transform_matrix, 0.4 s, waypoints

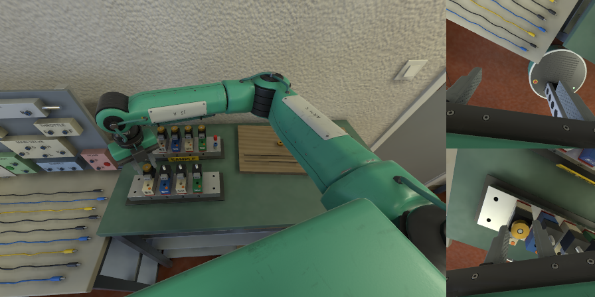R 503 93 116, 0 0 -100, 29 -96 0, 34. L 382 449 289, 0 0 -100, 0 -100 0, 110. Base. Head -20 49. Camera 128 -24 561, 62 -23 -75, -34 -94 0
right matrix: 0.956 0.292 0.001 0.503 0.292 -0.956 0.003 0.093 0.001 -0.002 -1.000 0.116; gripper: 0.034
left matrix: 1.000 0.001 -0.002 0.382 0.001 -1.000 -0.001 0.449 -0.002 0.001 -1.000 0.289; gripper: 0.110
base: 0.000 0.000 0.000
head: -0.350 0.849

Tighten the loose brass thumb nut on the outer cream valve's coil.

right matrix: 0.330 0.944 -0.004 0.504 0.944 -0.330 0.000 0.093 -0.001 -0.004 -1.000 0.116
left matrix: 1.000 0.001 -0.001 0.383 0.001 -1.000 -0.001 0.449 -0.001 0.001 -1.000 0.289
